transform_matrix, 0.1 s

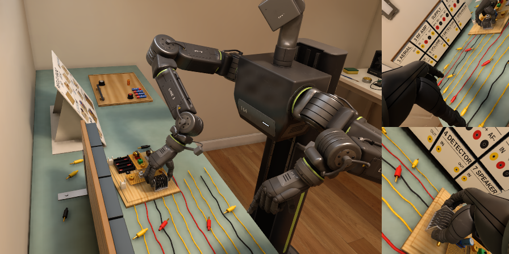R 490 14 50, -1 -2 -100, 100 -2 -1, 42, tips 13 12 105, 19 66 106, 5 67 105, -9 36 47, -18 35 42. L 379 362 181, 0 0 -100, -91 42 0, 60, tips 13 11 103, 13 -88 104, 5 -36 62, -9 -33 56, -18 -33 51. Base. Camera 838 717 679, -47 -74 -48, -86 50 8
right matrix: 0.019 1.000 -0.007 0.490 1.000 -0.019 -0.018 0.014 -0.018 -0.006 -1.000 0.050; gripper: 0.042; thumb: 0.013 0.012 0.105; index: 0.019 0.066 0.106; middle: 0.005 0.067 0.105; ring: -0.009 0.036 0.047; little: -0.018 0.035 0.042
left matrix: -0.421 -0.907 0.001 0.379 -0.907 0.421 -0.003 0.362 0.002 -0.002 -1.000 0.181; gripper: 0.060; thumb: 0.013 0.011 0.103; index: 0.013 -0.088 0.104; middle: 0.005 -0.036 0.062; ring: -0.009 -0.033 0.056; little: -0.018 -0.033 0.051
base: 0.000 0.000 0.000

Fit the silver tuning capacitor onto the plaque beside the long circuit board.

right matrix: 0.018 1.000 -0.008 0.490 1.000 -0.019 -0.018 0.014 -0.018 -0.008 -1.000 0.050; gripper: 0.045; thumb: 0.013 0.010 0.105; index: 0.019 0.069 0.106; middle: 0.006 0.069 0.105; ring: -0.009 0.036 0.046
left matrix: -0.421 -0.907 0.001 0.379 -0.907 0.421 -0.002 0.361 0.001 -0.002 -1.000 0.181; thumb: 0.013 0.010 0.103; index: 0.013 -0.089 0.104; middle: 0.005 -0.036 0.063; ring: -0.008 -0.033 0.056; little: -0.018 -0.033 0.050
